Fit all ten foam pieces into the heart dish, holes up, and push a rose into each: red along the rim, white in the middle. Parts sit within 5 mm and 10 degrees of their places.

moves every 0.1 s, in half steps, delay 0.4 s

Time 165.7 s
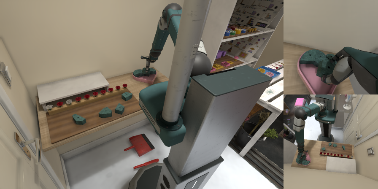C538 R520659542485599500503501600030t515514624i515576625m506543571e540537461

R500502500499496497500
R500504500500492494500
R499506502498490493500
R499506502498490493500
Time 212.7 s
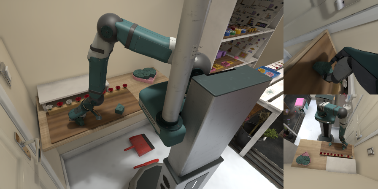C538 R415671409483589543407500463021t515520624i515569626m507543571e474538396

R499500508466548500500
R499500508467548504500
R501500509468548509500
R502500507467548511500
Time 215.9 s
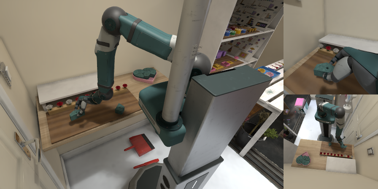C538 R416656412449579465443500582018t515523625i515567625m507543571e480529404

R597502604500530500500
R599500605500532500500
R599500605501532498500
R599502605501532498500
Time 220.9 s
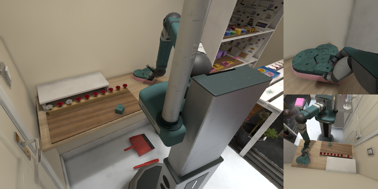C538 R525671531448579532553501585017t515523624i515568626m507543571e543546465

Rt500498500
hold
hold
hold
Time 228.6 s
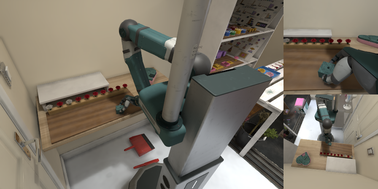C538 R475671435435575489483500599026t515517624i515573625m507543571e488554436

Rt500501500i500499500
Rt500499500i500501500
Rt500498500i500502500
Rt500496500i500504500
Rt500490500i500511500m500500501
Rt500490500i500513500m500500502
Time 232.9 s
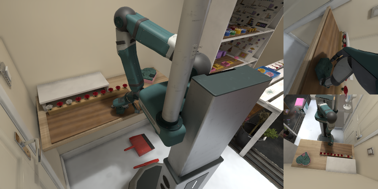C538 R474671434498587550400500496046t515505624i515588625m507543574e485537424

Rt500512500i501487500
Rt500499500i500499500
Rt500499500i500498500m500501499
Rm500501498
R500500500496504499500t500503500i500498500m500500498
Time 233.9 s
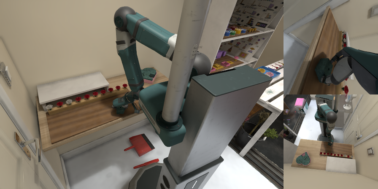C538 R474671434499588548400500498034t515512624i515578625m507544572e485537424

R499498508465548510500
R502500507467548512500
R504500508470548514500
R504500508472550516500
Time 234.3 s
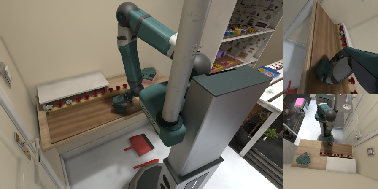C538 R474671435506596529402500521033t515513624i515578625m507544571e488533425

R505500506473550519500
R507500504474548521500
R507500504476548524500
R508502502477548526500
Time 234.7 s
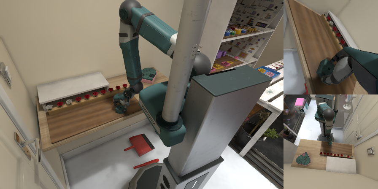C538 R474671435503600504415500553032t515513624i515578625m507544570e490531427

R510502503480546531500
R510502501481546534500
R510504501482542536500
R508504501486538538500
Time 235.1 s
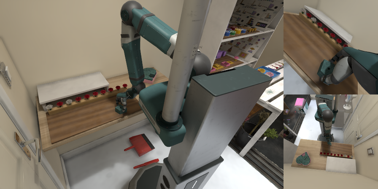C538 R475671435485598488438500579032t515514624i515578625m507544570e491532430

R508504501489530534500t500503500i500497500
R507504498492522525500
R504502499497512516500
R502500501499506508500
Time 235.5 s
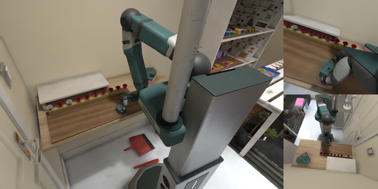C538 R475671435454588485469500595032t516514624i515577625m507544570e490543434

hold
R500500500500500500500
hold
hold
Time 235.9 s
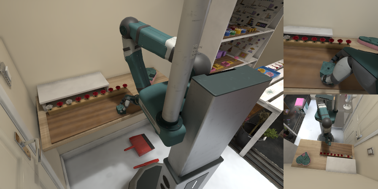C538 R476671435442580488479500598031t516514625i515577626m507544570e489549436

R502502501498504506500
R503500499498506508500t499504500i500497500
R500494500501498498500
R497482501505490485500
R496466501505486483500
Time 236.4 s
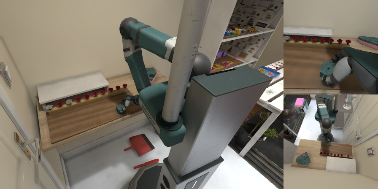C538 R476671435441580488480500598031t516514625i515577626m507544570e489549436

R498450499502490486500
R498438499
R503430505
R515432526498510499500
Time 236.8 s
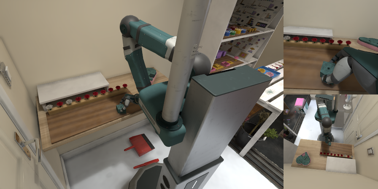C538 R476669436445582487477500597030t515515625i515577626m507544570e490547436

R530440556498520499500
R550462587500530500500
R562486610502534501500
R569500621503536499500
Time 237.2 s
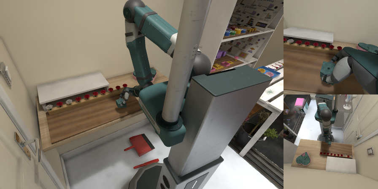C538 R476656436449585486475500597029t515516625i515576626m507544570e494530432

R571502626503536499500
R573500626502536501500
R574500624500534500500
R573500626501530498500
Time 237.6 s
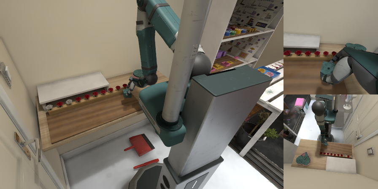C538 R486650455447585497496501600029t515516625i515576626m507544570e508520437

R573500626501528498500
R575500627503526499500
R576500625503524499500
R575500627501522498500
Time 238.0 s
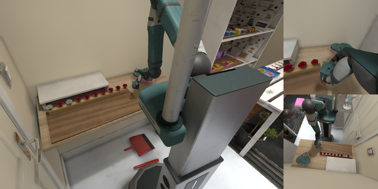C538 R500650480447585510519501598029t515516625i515576626m507544570e523519446

R574502624500522500500
R572506622500520500500
R569510614502516501500
R561526599503514499500
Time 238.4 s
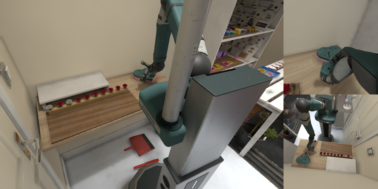C538 R514650505450585519536500593029t515516625i515576626m507544570e535520452

R550542579501510498500t501504499i501495499
R535546553500506500500
R521540532502504501500
R512524514
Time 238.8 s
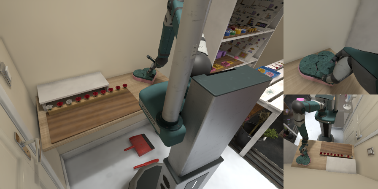C538 R527651529453585525548500588029t515516625i515576626m507544570e544525457

hold
R504502501500500500500
hold
hold
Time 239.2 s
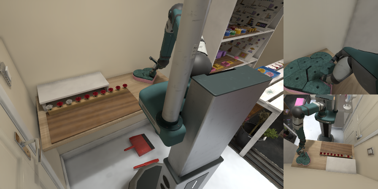C538 R533660539454585527552500586028t515516624i515575625m507544570e548536462

hold
R499504496501502503500
R500510494503502503500
R501518496501502503500
R501520498
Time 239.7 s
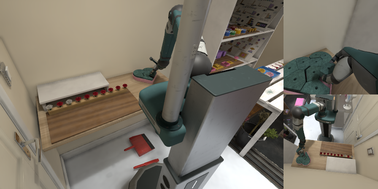C538 R534660539455585527552500586028t515517624i515574625m507544570e548537462

R497514501
R492508504
R492504506500498500500
R492504506
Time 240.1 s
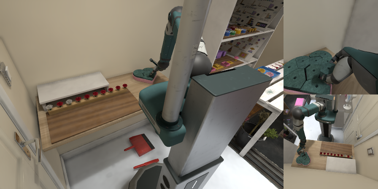C538 R534663539454584529553500585027t515517624i515574625m507544570e548539463

R494506505
R497510501
R498512499
R500514500
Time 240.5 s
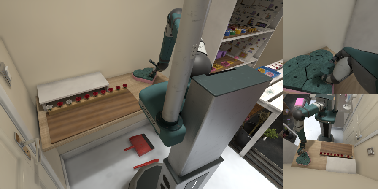C538 R533664539453584528552500585027t515517624i515574625m507544570e547541464

R503508499
R507502498
hold
hold
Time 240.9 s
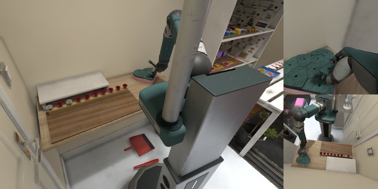C538 R532667540453584528552500585027t515517624i515574625m507544570e547543464

hold
Rt500501500i500499500
Rt500499500i500501500
Rt500498500i500502500
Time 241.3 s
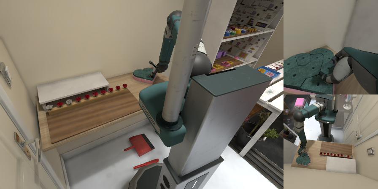C538 R533667539453584528552500585027t515517624i515574625m507544570e547544465

Rt500496500i500504500
Rt500494500i500507500m500500501
Rt500496500m500500502
Rm500500503
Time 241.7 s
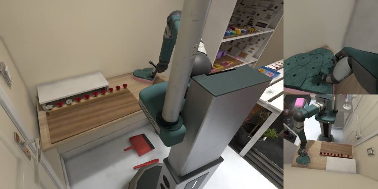C538 R533667539453584528552500585028t515516624i515575625m507544570e547544465

hold
Rm500500502
hold
R500488500
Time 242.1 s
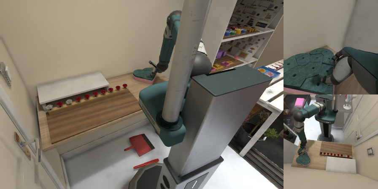C538 R533667539453584528552500585037t515511624i515582625m507544572e547544465

R500468500
R500454500
R501452498
R500462500
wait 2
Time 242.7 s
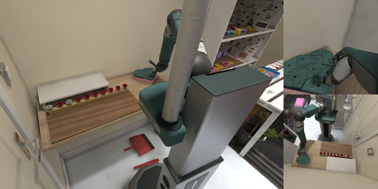C538 R533663539453584529552500585037t515511624i515582625m507544574e547539463

hold
hold
hold
R487490489500498500500
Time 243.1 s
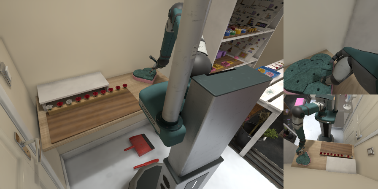C538 R533657539453584529552500585037t515511624i515582625m507544574e548535462

R472480474501494498500
R451474457497482491500
R432478443491470482500
R419486437490458474500
R416494433489450467500
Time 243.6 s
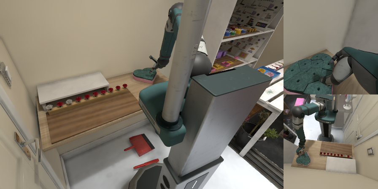C538 R532657539453584528552500585037t515511624i515582625m507544574e547534461

R418498436490446465500
R419498438494446467500
R421498439498444468500
R425498438501444469500
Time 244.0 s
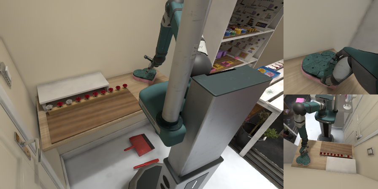C538 R520652528459590516535499594037t515511624i515582625m507544574e541526457

R426498441505442470500
R428500441507442473500
R429500440509444473500
R430502438512444476500
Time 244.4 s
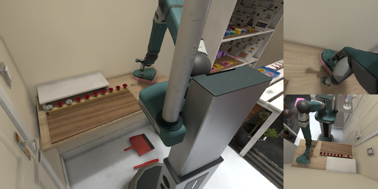C538 R505652515479598500496500600037t515511624i515582625m507544574e532522452

R432506438513448479500
R435510441511454485500
R446514451507468490500
R462514463504480495500
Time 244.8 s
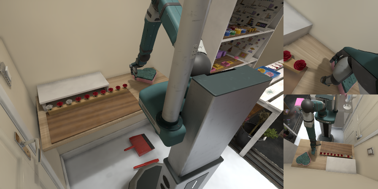C538 R492652503500600500457500590037t515511624i515582625m507544574e523519447

R479508481
R490504493
hold
hold
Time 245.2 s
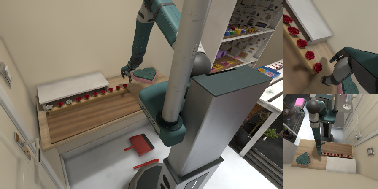C538 R480654492511599510430500572037t515511624i515582625m507544574e515519442

R501500498500500500500
hold
R500502500t500505500i500496500
R501512504t500503500i500497500m500500499
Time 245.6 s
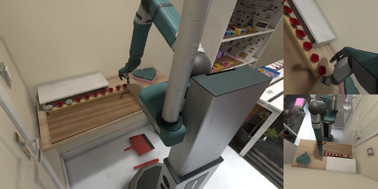C538 R477655490511599511427500569037t515511624i515582625m507544574e513520442

R500524506t500504500i500496500m499500500
R500534506m500500499
R501536504i500499500m500500501
R501532503t500502500i500498500m500500499
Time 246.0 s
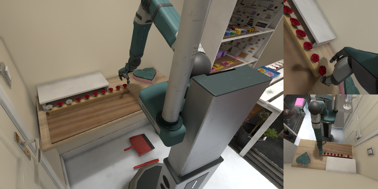C538 R477656490511599511427500569036t515512624i515581625m507544574e513520442

R502526501t500501500i499500500m500500501
R500514500i500501500
Ri500501500
R500500500
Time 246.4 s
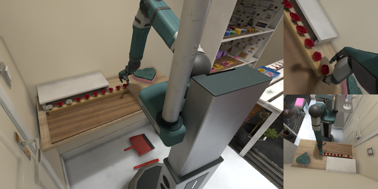C538 R477662491511599511428501569031t515515624i515578625m506544573e511526444

hold
Rt500505500i500494500
Rt500512500i500488500
Ri500489500
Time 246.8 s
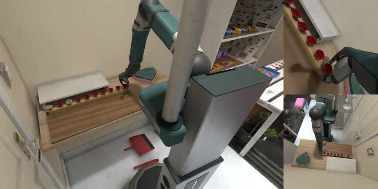C538 R477665491511599511428500569030t515516624i515578625m506544574e510529446

Rt500503500i500497500m500500499
R500498500m500500497
R500490500
R500478500t500505499i500495499m500500497
R500460500m500500497
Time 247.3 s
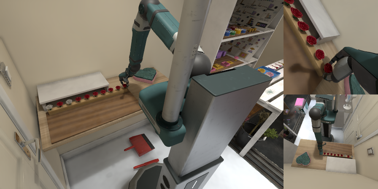C538 R477665491511599511428500569019t515523625i515571626m506544574e510529446

R500446500
R500436500i501496499
R503434505500502500500
R519440533500508500500
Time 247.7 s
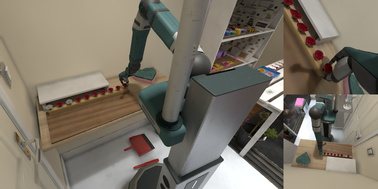C538 R477663491511599511428500569020t515523624i515571626m506544571e511527445

R536452566500514500500
R554472599500520500500
R567490620500524500500
R574500631500524500500
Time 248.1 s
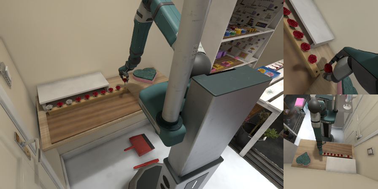C538 R477651491511599511428500569018t515523624i515569625m507544569e514517440

R575500633500524500500
R576500631500522500500
R578500632500520500500
R578500632503518499500
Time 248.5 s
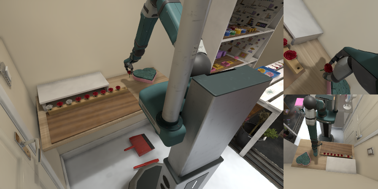C538 R489644512512599509439500579018t515524624i515569625m507544569e524518446

R576500631503518499500
R574500629502516501500
R569504621502514501500
R553522590502510501500
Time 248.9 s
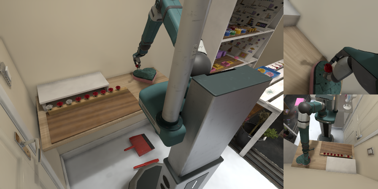C538 R502644535514599507451501587017t515524624i515569625m507544569e530525453

R533542555502506501500
R515548524
R506540508
R502524501
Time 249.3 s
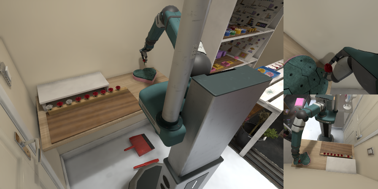C538 R518645563514599505462501593017t515524624i515569625m507544569e539546464

hold
hold
hold
hold
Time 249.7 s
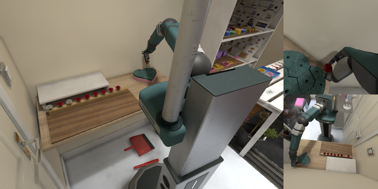C538 R521653568515599505464501593017t515525624i515569625m507544569e540554466

R500506500
R501512498t501503500
R501518498
R500518500
R500520500
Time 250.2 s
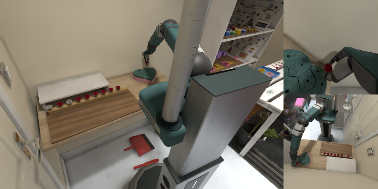C538 R521654568515599505464500593017t515525624i515569625m507544569e540555466

R498522499
R499528497
R499530497
R499526497503498499500
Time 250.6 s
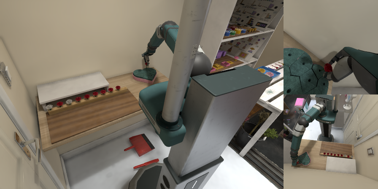C538 R521657568515599505464500593016t516525624i515569625m507544569e540557466

R499522497
R498510499500500500500
R500504500
hold
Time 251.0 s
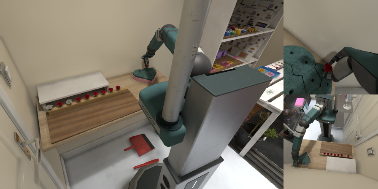C538 R521662568515599505464500593016t516525624i515569625m507544569e540561466

hold
Rt500502500i500498500
Rt500501500i500499500
Rt500499500i500501500
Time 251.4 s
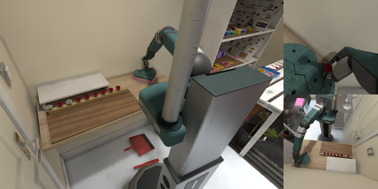C538 R521665567515599506463500593016t516525624i515569625m507544569e539564467

Rt500497500i500503500
Rt500495500i500505500
hold
Rt500496500m500500502
R500498500i500501500m500500504
Ri500501500
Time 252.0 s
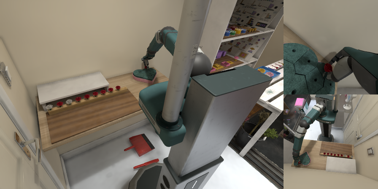C538 R521665567515599506463500593018t516524625i515570625m506544569e539564466

Rm500500503
hold
hold
R500498500
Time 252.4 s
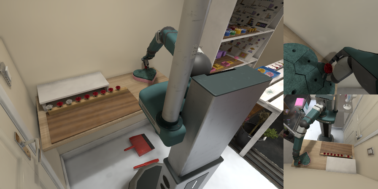C538 R521665567515599506463500593025t515519625i515574625m506544571e539564466

R500484500
R500468500
R500452500
R495446496
R474454475500496500500
